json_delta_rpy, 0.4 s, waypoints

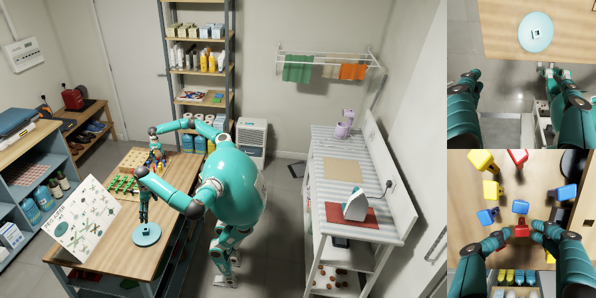R 604 -280 896, 0 0 -100, 100 7 -1, 33, tips 0 -26 145, 12 24 147, -12 24 147. L 320 420 1130, 0 0 -100, 0 -100 0, 126, tips 0 75 145, 12 -74 147, -12 -74 147. Base. Camera -258 1311 2201, 17 -80 -58, -98 -20 -2

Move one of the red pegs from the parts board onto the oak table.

{"right": {"position": {"x": -0.1, "y": 0.4, "z": -0.4}, "rotation": {"roll": 0.0, "pitch": -0.1, "yaw": 0.0}, "grip": 0.16, "thumb": {"thumb_x": 0.0, "thumb_y": 9.0, "thumb_z": 0.0}, "index": {"index_x": 0.0, "index_y": -5.0, "index_z": 0.0}, "middle": {"middle_x": 0.0, "middle_y": -5.0, "middle_z": 0.0}}, "base": {"forward": 0.0, "left": 0.1, "turn_left": 0.0}}
